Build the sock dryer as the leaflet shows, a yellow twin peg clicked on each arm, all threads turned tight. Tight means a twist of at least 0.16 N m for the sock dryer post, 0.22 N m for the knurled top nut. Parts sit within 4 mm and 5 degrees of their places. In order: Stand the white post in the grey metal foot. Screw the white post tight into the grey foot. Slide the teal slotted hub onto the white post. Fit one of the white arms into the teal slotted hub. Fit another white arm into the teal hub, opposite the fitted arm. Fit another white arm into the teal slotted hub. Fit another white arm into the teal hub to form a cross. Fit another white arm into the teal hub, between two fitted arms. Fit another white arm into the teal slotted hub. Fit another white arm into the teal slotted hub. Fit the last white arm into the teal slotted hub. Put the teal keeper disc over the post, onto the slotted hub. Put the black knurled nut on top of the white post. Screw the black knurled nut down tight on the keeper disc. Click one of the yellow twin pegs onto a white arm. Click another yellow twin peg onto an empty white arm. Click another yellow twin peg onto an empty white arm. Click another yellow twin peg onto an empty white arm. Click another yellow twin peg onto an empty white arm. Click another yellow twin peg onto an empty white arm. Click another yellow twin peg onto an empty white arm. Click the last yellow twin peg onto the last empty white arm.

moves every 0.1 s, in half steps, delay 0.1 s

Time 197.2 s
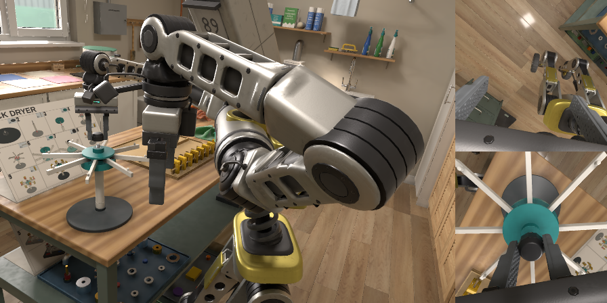C522 R416593476500600499406500465031e455555534 L483565365500600500496500600110e536527320

R500502500
R500510500
R500520500
R500522500
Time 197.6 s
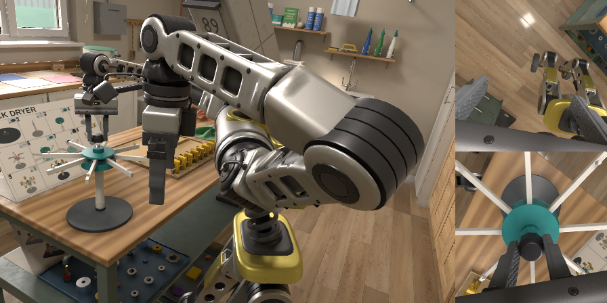C522 R416596475500600500406500465031e455556534 L483565365500600500496500600110e536527320

R500516500
hold
R500502500
hold
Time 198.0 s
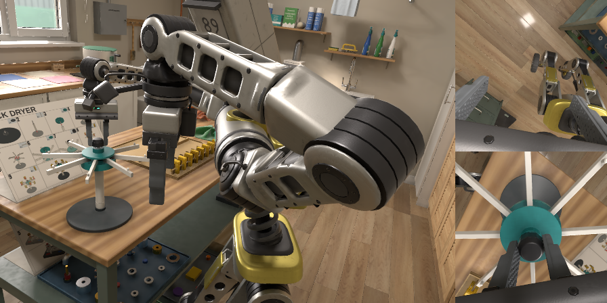C522 R416598475500600500406500465031e455557534 L483565365500600500496500600110e536527320

hold
R500504500
R500508500500506500500
R500506502500542500500
R500506502500580500500
R500506500500596500500
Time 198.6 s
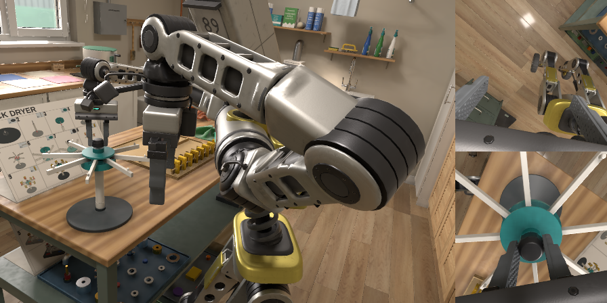C522 R416598475500600500403500477031e455557534 L483565365500600500496500600110e536527320

R500506500500600498500e502490500
R500506500500602498500
R500506500500602500500
R500506502500602500500
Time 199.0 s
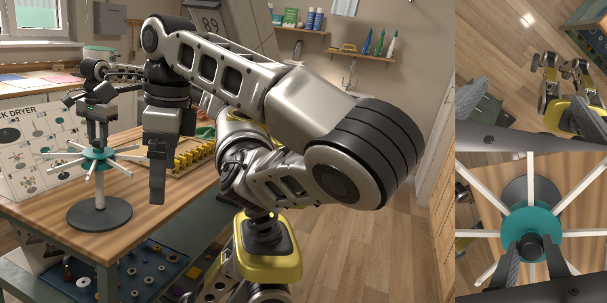C522 R416598475500600500412500548031e455556535 L483565365500600500496500600110e536527320

R500506502500602500500
R500506500500602498500
R500504500500600498500
R500504500500600500500e502492500
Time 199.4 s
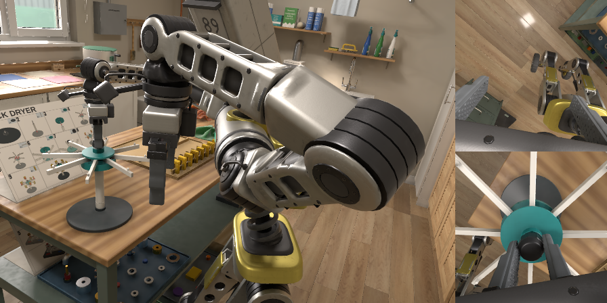C522 R416598475500600500468500595031e456555535 L483565365500600500496500600110e536527320

R500504500500602500500
R500504500500602500500
R500504500500602500500
R500502500500602500500e504486501
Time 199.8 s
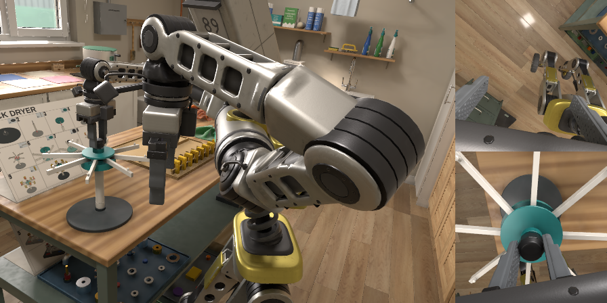C522 R416598475500600500549500587031e456553535 L483565365500600500496500600110e536527320

R500502500500602500500
R500502500500600500500
R500502500500600500500
R500500500500600500500
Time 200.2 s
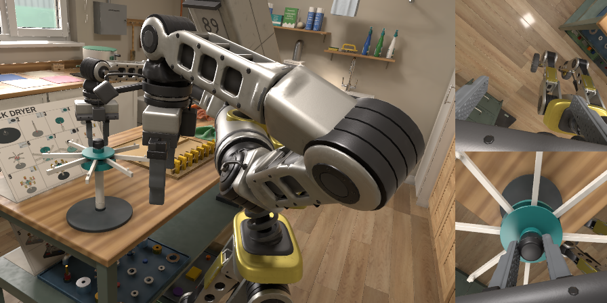C522 R416598475500600500592500539031e456551535 L483565365500600500496500600110e536527320

R500500500500594500500
R500500500500558500500
R500500500500522500500
hold
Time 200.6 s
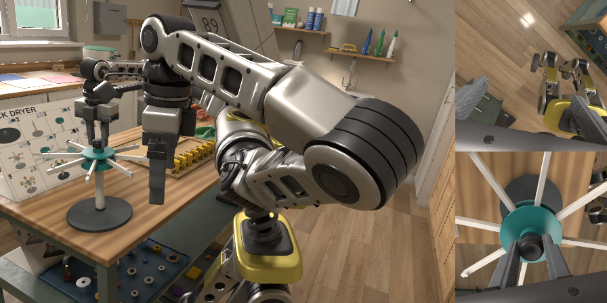C522 R416598476500600500598500478031e457550534 L483565365500600500496500600110e536527320

hold
R498500500500500500514
hold
hold
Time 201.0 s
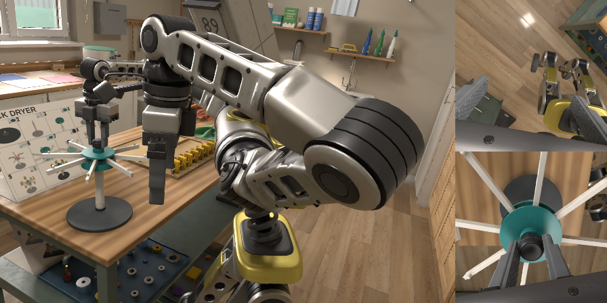C522 R416598476500600500597500476035e457550534 L483565365500600500496500600110e536527320

hold
R502500500500492500500
R502500500500454500500
R500500500500414500500
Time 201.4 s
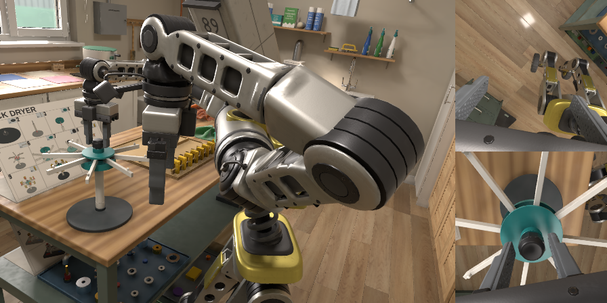C522 R416598475500600500598500478045e457550534 L483565365500600500496500600110e536527320

R498500500500396500500e498506500
R500500500500392500500
R500500500500392500500
R500500500500392500500
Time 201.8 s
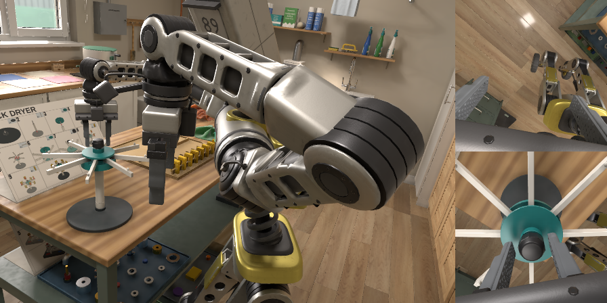C522 R416598475500600500588500547045e456552534 L483565365500600500496500600110e536527320

R500500500500392500500
R500500500500392500500e500502500
R500500500500392500500
R500500500500392500500
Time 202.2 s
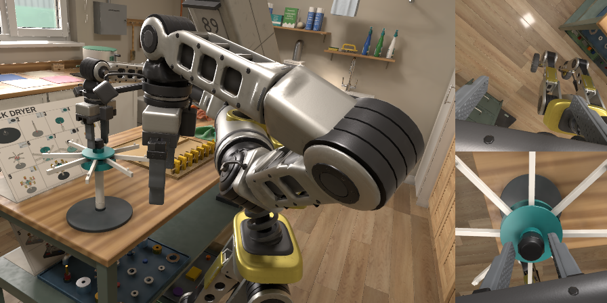C522 R416598475500600500517500598045e456553534 L483565365500600500496500600110e536527320

R500502500500392500500
R500500500500392500500
R500500500500392500500
R500500500500390500500
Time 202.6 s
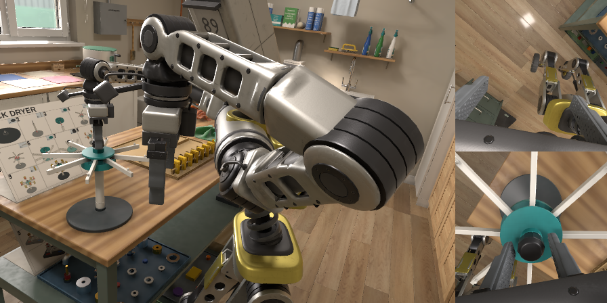C522 R416598475500600500449500586045e455555534 L483565365500600500496500600110e536527320

R500500500500390500500e500500500
R500500500500392500500
R500500500500392500500
R500502500500392498500
